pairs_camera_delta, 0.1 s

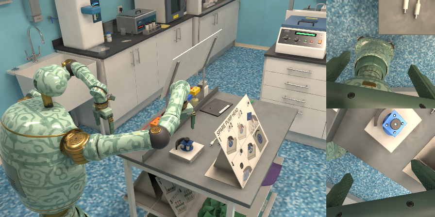R 85 96 1478, 4 87 49, 95 -18 24, 110. L -301 96 1598, 4 87 49, 71 32 -63, 110. Base. Camera 1030, -4 -87 -49

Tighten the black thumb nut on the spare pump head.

done
